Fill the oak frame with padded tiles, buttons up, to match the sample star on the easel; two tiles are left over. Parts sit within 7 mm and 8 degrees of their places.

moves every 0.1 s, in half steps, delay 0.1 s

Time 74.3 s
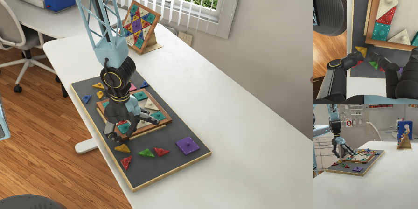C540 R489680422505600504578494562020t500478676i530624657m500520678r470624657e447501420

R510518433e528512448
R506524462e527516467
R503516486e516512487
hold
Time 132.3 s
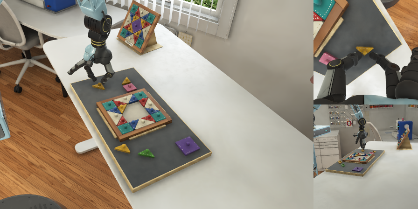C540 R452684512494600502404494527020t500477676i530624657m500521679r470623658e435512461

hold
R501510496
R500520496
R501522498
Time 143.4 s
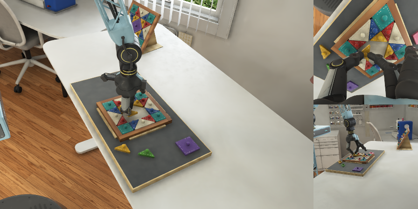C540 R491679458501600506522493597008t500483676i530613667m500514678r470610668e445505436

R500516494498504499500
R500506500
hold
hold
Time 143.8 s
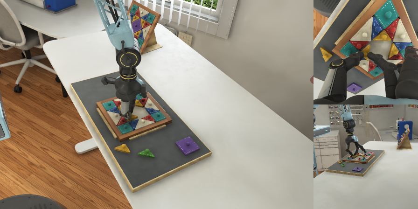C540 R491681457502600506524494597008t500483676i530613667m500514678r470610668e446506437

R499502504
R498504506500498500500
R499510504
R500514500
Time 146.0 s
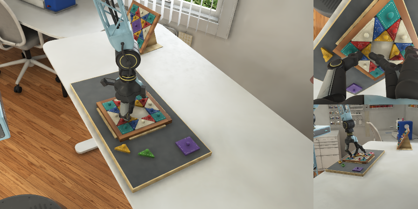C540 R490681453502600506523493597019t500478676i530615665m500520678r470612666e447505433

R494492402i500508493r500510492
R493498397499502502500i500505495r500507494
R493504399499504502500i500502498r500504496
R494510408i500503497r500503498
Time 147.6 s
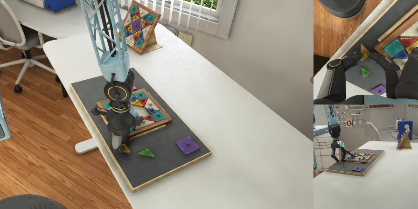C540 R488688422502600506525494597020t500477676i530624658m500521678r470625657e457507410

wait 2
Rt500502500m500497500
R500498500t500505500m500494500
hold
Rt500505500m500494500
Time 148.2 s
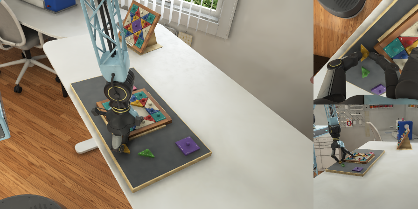C540 R488688422502600506525494597014t500480676i530624658m500517679r470625657e457507410

Rt500505500m500494500
Rt500501500m500497499
Rt500502498i500498501m500495497r500498502
Ri500496503r500496504
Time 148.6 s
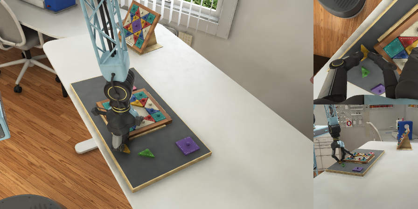C540 R488688422502600506525494597009t500482676i530623658m500514679r470624658e456507410

R500498500t500505499i500495504m500493498r500494505
R500484500500502500500t500505499
R499470502500506500500i500501499m500494498r500496503
R504464508500518500500r500495503
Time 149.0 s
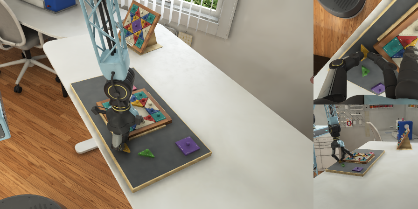C540 R488686422502600506526494596008t500483676i530614666m500514679r470618662e455506410

R507466515500528500500r500495503e466478534
R511474528500534500500r500495504
R513480535500536500500
R514486537499536502500
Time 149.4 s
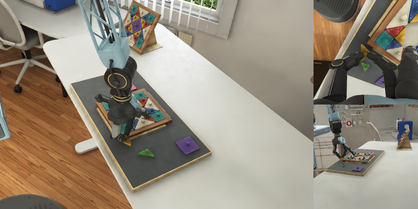C540 R490679426503600506547494588008t500483676i530613667m500514678r470613666e448501416

R515490540500536500500
R514496542500536500500i500503497m500494498r500501499
R515498540500536500500
R517498540500536500500
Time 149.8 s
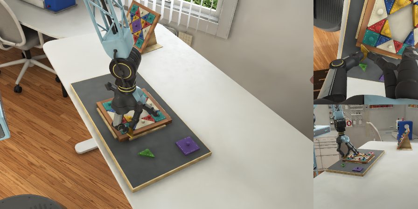C540 R493677436504600504571494570008t500483676i530611668m500514679r470612667e444502430

R515498540500534500500r500499500
R515500540500534500500
R517500540500536500500
R516500542501536498500
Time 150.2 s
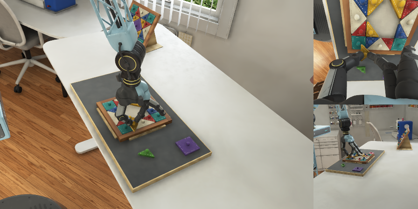C540 R497677445505600503588494548008t500483676i530611668m500514679r470611667e441504441

R514500542501536498500
R515500540500536500500
R517500540500534500500
R515502540500536500500e479522556
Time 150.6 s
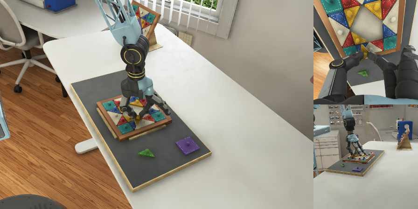C540 R500677453506600502597494525008t500483676i530611668m500514679r470611667e439507450

R515500540500536500500e479524556
R516500542501536498500e480524552
R515504540501534498500
R516506538500534500500
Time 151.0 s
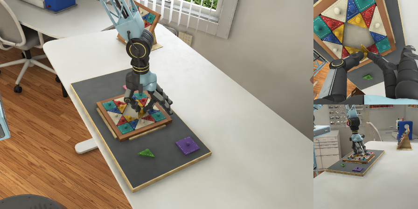C540 R504677462506600500600494495008t500483676i530611668m500514679r470611667e434513464

R513508535500532500500
R509516522500522500500
R505522510500512500500
R504516501
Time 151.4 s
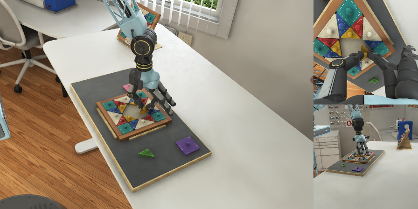C540 R506680468506600498597494478008t500483676i530611668m500514679r470611667e432518471

hold
hold
hold
hold
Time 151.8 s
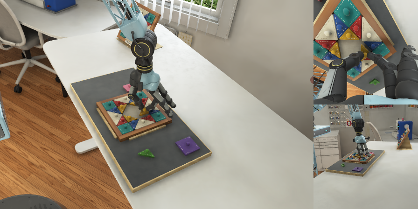C540 R506681468506600498597494477008t500483676i530611668m500514679r470611667e433519472

R502502501
R506504502502498501500
R506510502
R503512499500498500500
R500514500
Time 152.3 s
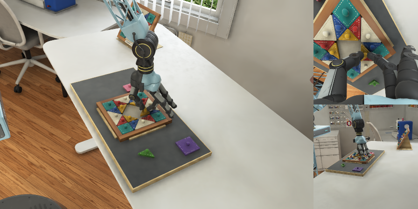C540 R507683468506600499597494478008t500483676i530611668m500514679r470611667e435520471

R500512500
R503510499
hold
R500502500
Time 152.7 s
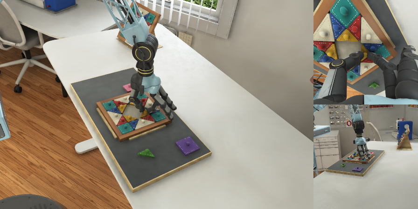C540 R507685468506600499597494478008t500483676i530611668m500514679r470611667e437522472

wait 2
R500500500t500503499i500505496m500495498
R500498500t500501500i500502499m500498500
Rt500499500i500501500m500501500
hold
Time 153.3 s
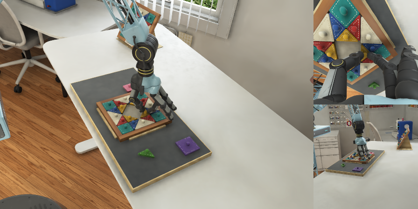C540 R507685468506600499597494478009t500482676i530611668m500514679r470611667e437521472

Rt500499500m500501500
R501496498t500499500m500501500
R503484497t500497500m500503500
R510472491t500495500i500505496m500506500r500505497
R532474471t500497499i500508494m500505499r500509494
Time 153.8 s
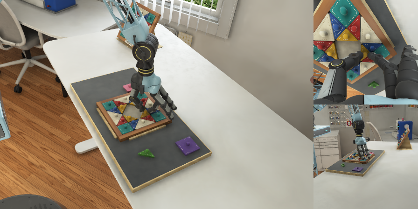C540 R508683467506600499597494478014t500480676i530610669m500517679r470611667e435520471

R556482448i500506496r500510493e529504479
R571492435500502500500i500505496r500508494
R573498431i500506495r500505496
R573500431i500508493
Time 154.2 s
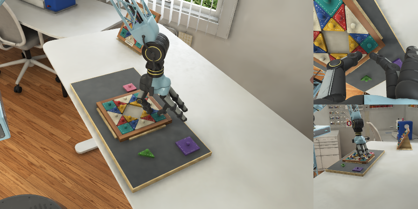C540 R518680458506600499597494478020t500478675i530616665m500521678r470622659e441521467

R574500432i500507494
R574500432r500501499
R572500433i500502498e550526468
R571504435e549530471
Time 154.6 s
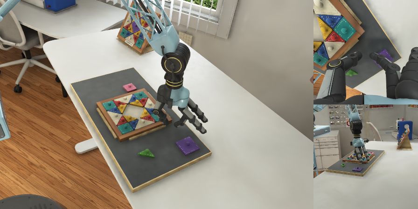C540 R536680441505600499597494478020t500478675i530624658m500521678r470624658e456527457

R565510441
R546518457
R524522475
R509514493
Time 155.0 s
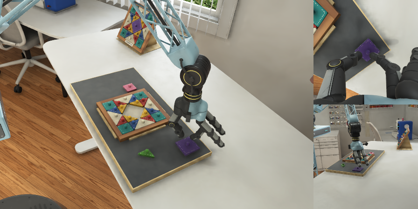C540 R547682431505600499597495478020t500478675i530624657m500521678r470624657e463532452

R503504499
hold
R498500499500502500500
hold
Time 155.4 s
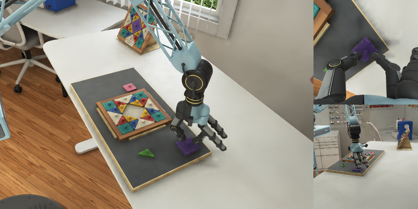C540 R549684429506600499597494478020t500478675i530624657m500521678r470624657e465533451

R500500500
R500502500
R502512501
R504520501
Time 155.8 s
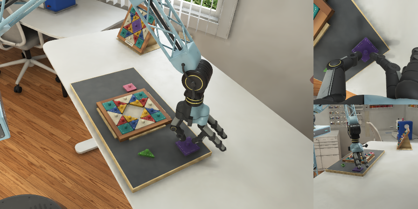C540 R549685430506600499597494477020t500478675i530624657m500521678r470624657e466534452

R504520501
R502512501
R499506502
hold
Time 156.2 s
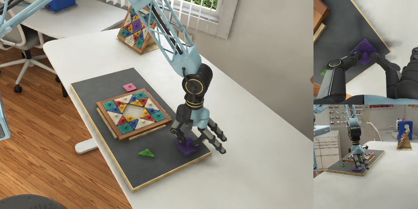C540 R549688430506600499597494477020t500478675i530624657m500521678r470624657e467536452

Rt500499501
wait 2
Rt500500501m500498500
Rt500504500m500495500
hold
Rt500505500m500495500
Rt500504500m500495500
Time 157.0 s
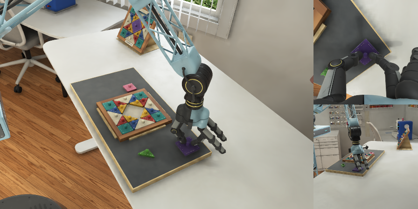C540 R549688430505600499597494477014t500480676i530624657m500517678r470624657e467536452

Rt500504500m500495500
Rt500501500m500499500
R501502498t500502499i500497503m500496498r500498502
R501500498i500493506r500495504
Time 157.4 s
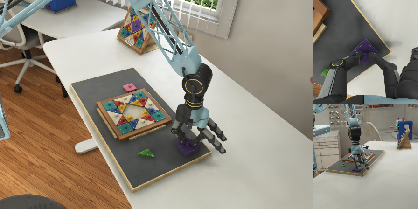C540 R549688430505600499597494477008t500483676i530624657m500514678r470624657e467536452

R500484500500498500500t500504499i500493506m500494498r500494505
R497466503500496500500i500494505m500495498r500495504
R480448514501486498500i500495504r500494505
R461444526500478500500r500494504
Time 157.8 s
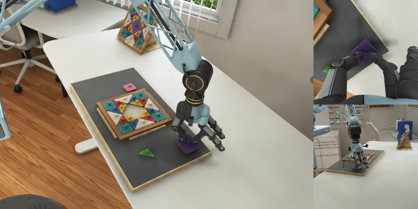C540 R548682431506600499598494482007t500483676i530616664m500514678r470617663e463531451

R442456542500472500500e447446510
R429476555500470500500
R421490558498470499500r500498502
R420496555499472502500
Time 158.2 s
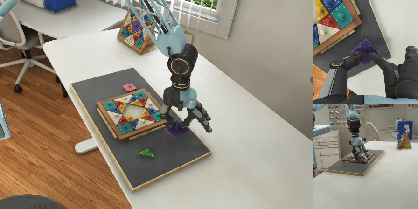C540 R533675442507600500600493503007t500483676i530614666m500514678r470613666e452519453

R420500555499472502500
R422502556499470502500r500500499
R421500558499470502500
R422500556500470500500r500500499
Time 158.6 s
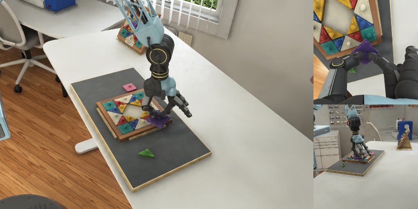C540 R516675454506600501596494526007t500483676i530614666m500514678r470611667e443513454

R421500558500470500500e458478510
R422502556499470502500e459482513
R427506554499472502500e468486512
R436514547501476503500e479492509
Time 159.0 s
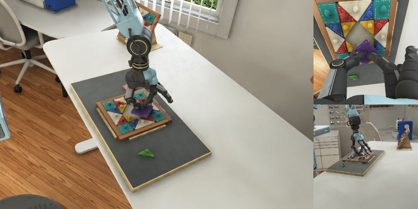C540 R499676467506600502588494547007t500483676i530614666m500514678r470611667e434508456

R462526528502486501500
R486534510
R500522500
hold
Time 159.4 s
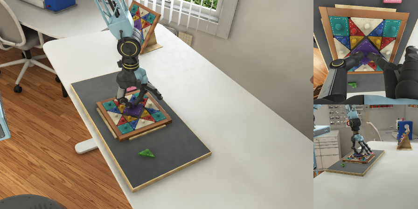C540 R494681470505600503585494552007t500483676i530614666m500514678r470611667e435510458

hold
hold
hold
hold
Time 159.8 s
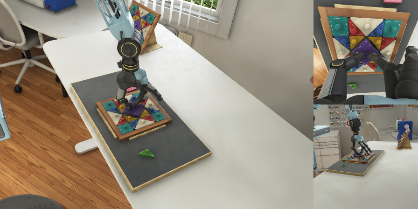C540 R494681470505600504585494552007t500483676i530614666m500514678r470611667e436510458

R503500499
hold
hold
hold
R497508501500498500500
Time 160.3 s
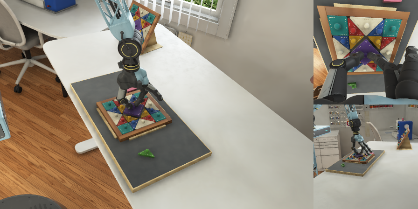C540 R494681470505600504585494552007t500483676i530614666m500514678r470611667e436510458

R499516504
R499516502
R500512500
R500508500
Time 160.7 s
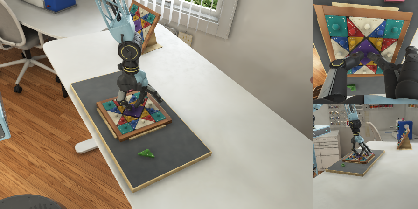C540 R494684470505600503585494553007t500483676i530614666m500514678r470611667e438512458

R500506500
hold
R500500500
hold
hold
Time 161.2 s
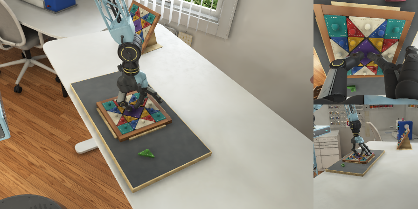C540 R494685471505600504585494553007t500484676i530614666m500514678r470611667e439513458

hold
hold
hold
R497500501
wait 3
Rt500502499m500498499
Rt500500501m500499500
R500498500t500499500m500501500
hold
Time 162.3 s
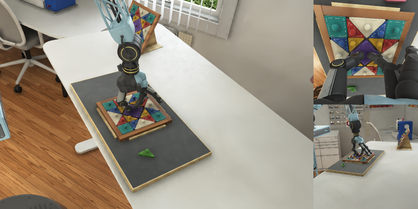C540 R494685471505600504585494553008t500483676i530614666m500515678r470611667e439512458

Rt500499500m500501500
R501496498t500498500m500501500
R501480498t500495500i500501500m500505500r500501499
R500460500t500492500i500505496m500508500r500507495
